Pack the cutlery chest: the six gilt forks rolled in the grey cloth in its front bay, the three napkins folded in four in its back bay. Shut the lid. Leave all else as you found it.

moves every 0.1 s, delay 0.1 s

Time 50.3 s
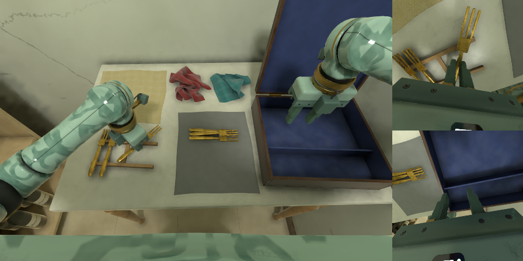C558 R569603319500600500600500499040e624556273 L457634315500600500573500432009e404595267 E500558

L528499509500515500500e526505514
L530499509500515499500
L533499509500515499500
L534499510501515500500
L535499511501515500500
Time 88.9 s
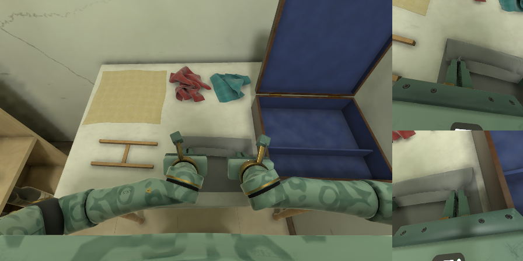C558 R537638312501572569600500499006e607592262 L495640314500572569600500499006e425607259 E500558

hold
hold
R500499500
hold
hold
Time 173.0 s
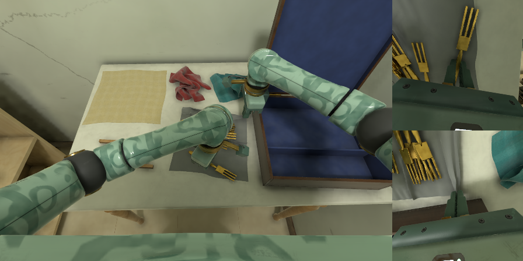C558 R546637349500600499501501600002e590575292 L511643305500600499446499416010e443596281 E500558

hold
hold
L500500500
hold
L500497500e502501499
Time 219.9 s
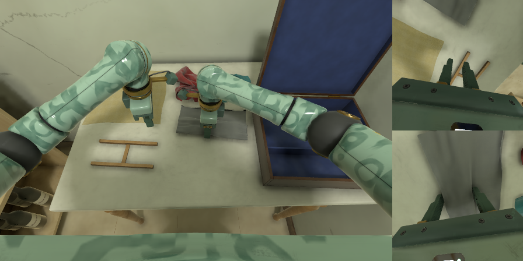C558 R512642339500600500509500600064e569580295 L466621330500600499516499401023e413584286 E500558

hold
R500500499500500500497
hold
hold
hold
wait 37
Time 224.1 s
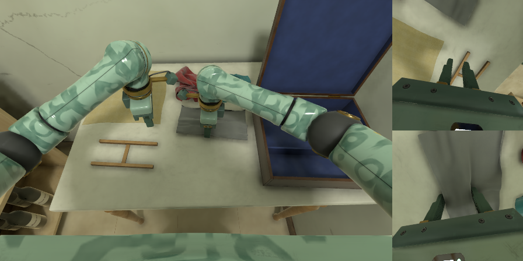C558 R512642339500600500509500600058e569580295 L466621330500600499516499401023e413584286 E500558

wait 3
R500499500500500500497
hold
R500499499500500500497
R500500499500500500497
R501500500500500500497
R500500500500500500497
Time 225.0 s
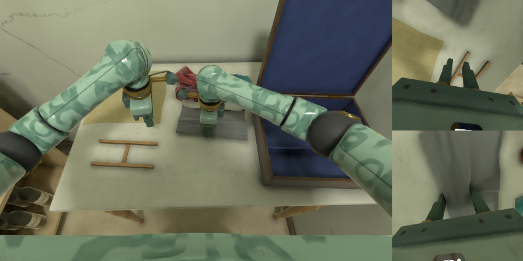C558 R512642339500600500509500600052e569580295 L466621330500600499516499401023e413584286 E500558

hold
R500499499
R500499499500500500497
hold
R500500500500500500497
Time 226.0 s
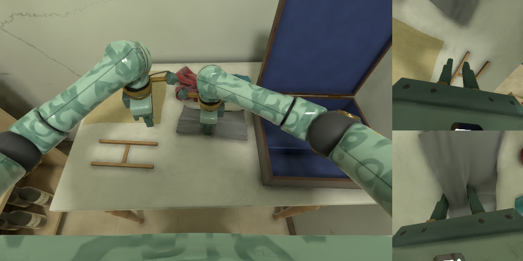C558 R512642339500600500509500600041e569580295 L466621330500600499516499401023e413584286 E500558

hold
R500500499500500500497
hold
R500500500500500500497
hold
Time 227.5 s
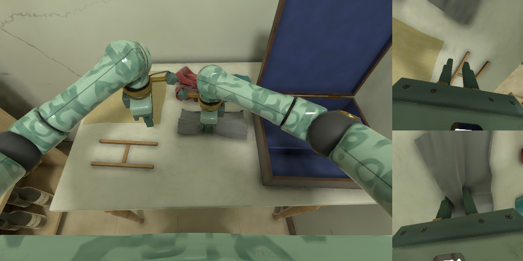C558 R512642339500600500509500600024e569580295 L466621330500600499516499401023e413584286 E500558

R500500499500500500497
hold
hold
hold
hold
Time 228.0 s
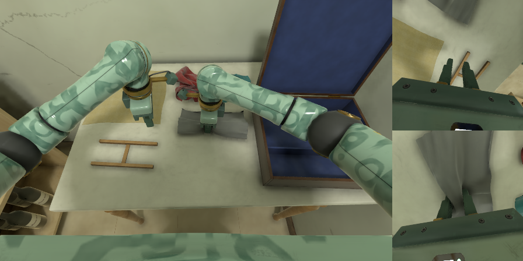C558 R512641339500600500509500600022e569580295 L466621330500600499516499401023e413584286 E500558

hold
hold
hold
hold
hold
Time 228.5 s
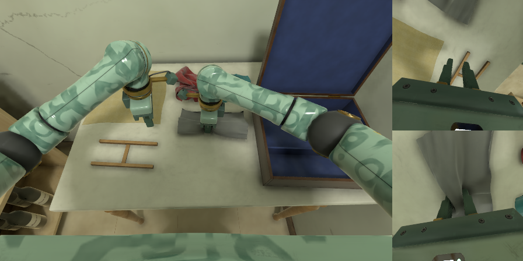C558 R512641339500600500509500600022e569580295 L466621330500600499516499401023e413584286 E500558

R500496499
R500492498500500500497
R500490498500500500497
R500490498500500500497
R500489498
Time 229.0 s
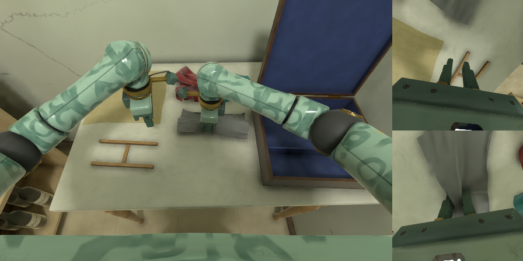C558 R512639338500600500509500600019e570579295 L466621330500600499516499401023e413584286 E500558

R500489498500500500497
R499489498
R500491498500500500497
R500494499
R500497500500500500497
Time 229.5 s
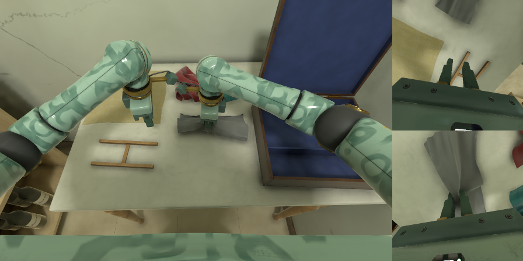C558 R512634337500600500509500600012e572577296 L466621330500600499516499401023e413584286 E500558

R500499500
R500500499500500500497
hold
hold
R500499500
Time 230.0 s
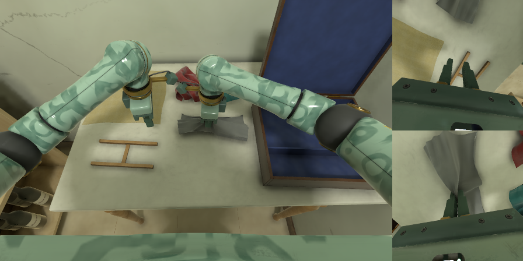C558 R512633337500600500509500600004e572577296 L466621330500600499516499401023e413584286 E500558

hold
hold
hold
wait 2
R500496499500500500497
R500493498
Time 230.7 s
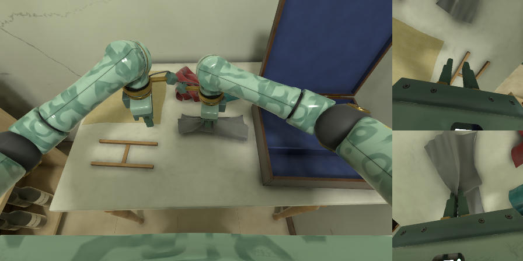C558 R512633337500600500509500600004e572577296 L466621330500600499516499401023e413584286 E500558

R500492499
R500492499500500500505
R500492498
R500492498
R500492498
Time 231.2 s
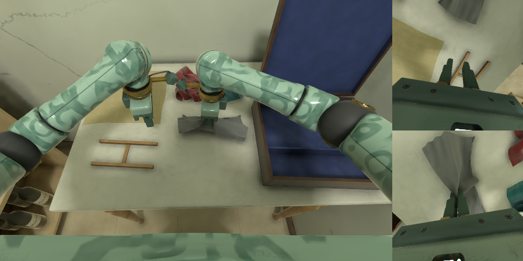C558 R512629336500600500509500600004e573575297 L466621330500600499516499401023e413584286 E500558

R500492498e500500500
R500492499
R500493499
R500495499
hold
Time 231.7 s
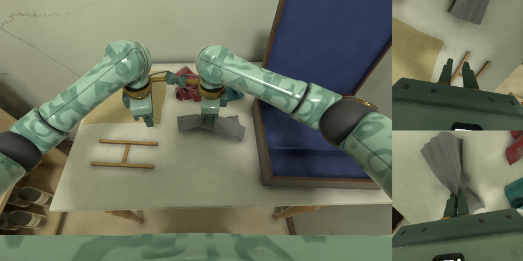C558 R512626336500600500509500600004e573575298 L466621330500600499516499401023e413584286 E500558

hold
hold
hold
R500498499
hold
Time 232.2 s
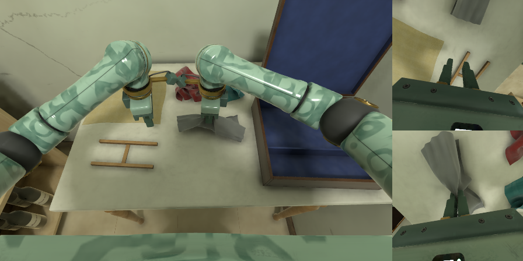C558 R512626336500600500509500600004e573574298 L466621330500600499516499401023e413584286 E500558

hold
hold
hold
R500504497
R500510494
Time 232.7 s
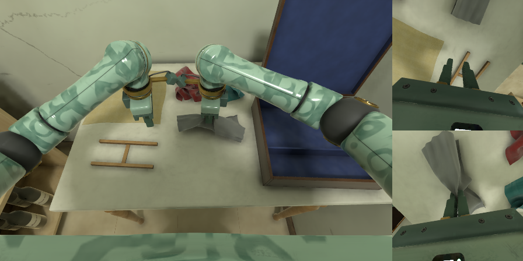C558 R512626336500600500509500600004e573574298 L466621330500600499516499401023e413584286 E500558

R500512493
R500511494500499500500
R500510494
R500509494
R500508493500499500500
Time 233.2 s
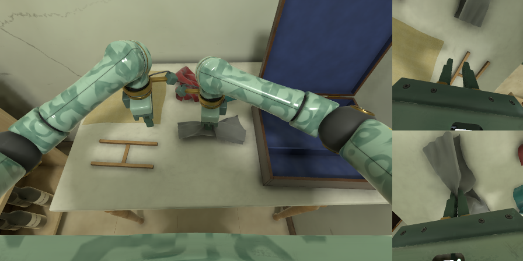C558 R512632333500600500508500600004e574578296 L466621330500600499516499401023e413584286 E500558

R500507493
R500507494
R500507494500499500500
R500508493
R500508494
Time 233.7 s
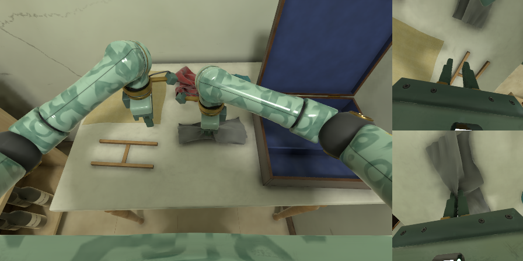C558 R512636330500600500506500600004e575580294 L466621330500600499516499401023e413584286 E500558

R501505496
R501505497499500500505
hold
hold
hold
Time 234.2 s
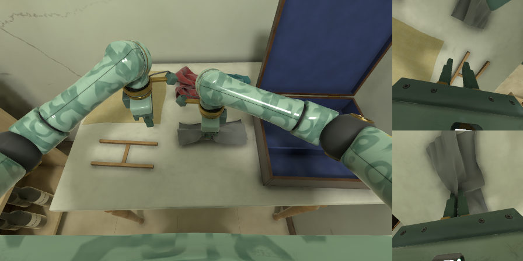C558 R512636328500600500506500600004e575581293 L467621330500600499516499401023e413584286 E500558

hold
hold
R500504499500500500536
hold
hold
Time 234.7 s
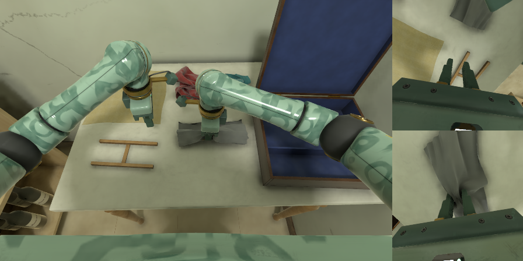C558 R512637328500600500506500600034e575581293 L467621330500600499516499401023e413584286 E500558

hold
hold
hold
R500495500
R500486500
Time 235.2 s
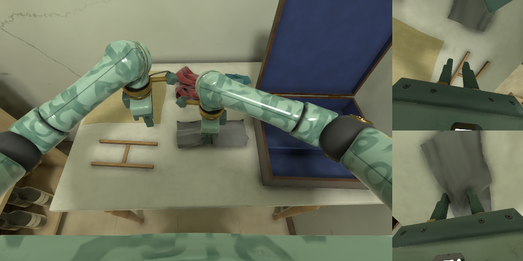C558 R512637328500600500506500600040e575581293 L466621330500600499516499401023e413584286 E500558

R500478500
R501474500
R504478500500500500540 L503501500500502500540
R509486500500499499540 L509502500501506500540
R517492499500499500540 L519503499501509500540
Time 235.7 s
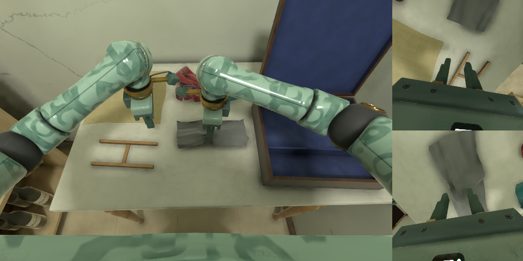C558 R513626328500600500506500600055e578576296 L468621330500600499514499401047e414584286 E500558

R528495499499499500515 L529506499500509500524
R538497499 L540508499500509500500e534508506
R546498500 L547509500500509500500e542509505
R538498499500499500500 L539508499500507500500
R518499499 L519503499
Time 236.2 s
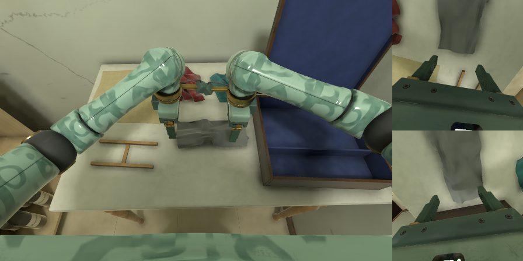C558 R531624328500600499505501600085e592574292 L486625330500600499497499400085e428587288 E500558

L503500499501501500500
hold
hold
R494507500 L513507497500499497503
R487515499500498500500 L523515495500498494500
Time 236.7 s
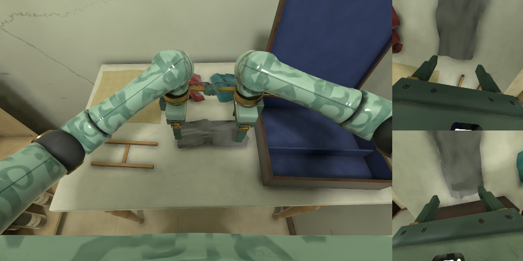C558 R533624328500600500504501600085e595573291 L489626330500600500496500400086e433588289 E500558

R487518499 L523518495500498492500
R490516499500498500500e489513496 L517516496500498493500
R495514499 L509514497500498496500
R498513499 L504513499
R499512499 L501512500
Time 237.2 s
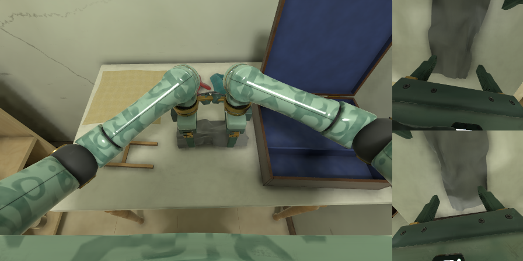C558 R528633328500600499501501600085e590579290 L499635328510599499499499400088e438594284 E500558

R499512500 L501511500
R500511500 L500511499
R500510499 L500510499
R500509499 L500508500
R500508499 L500507500
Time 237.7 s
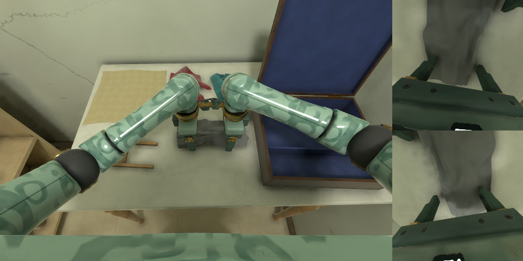C558 R528640328500600499501501600085e588582288 L499641328510599499499499400088e439596282 E500558

R500504500 L500504499
hold
hold
hold
hold
R500500499500500500497 L500499500500500500497
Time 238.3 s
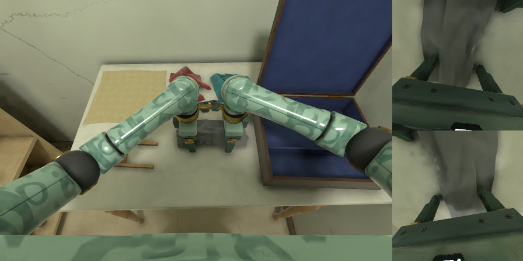C558 R528641328500600499501501600085e588583287 L499643328510599499499499400088e439596281 E500558

hold
R500500499500500500497 L500500500500500500497
hold
L500499499500500500497
hold
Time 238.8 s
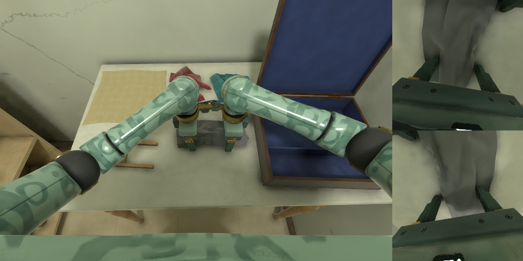C558 R528641328500600499501501600079e588583287 L499643328510599499499499400079e439596281 E500558

R500500500500500500497 L500500500500500500497
hold
R500500500500500500497 L500499500500500500497
hold
R500499499500500500497 L500500499500500500497
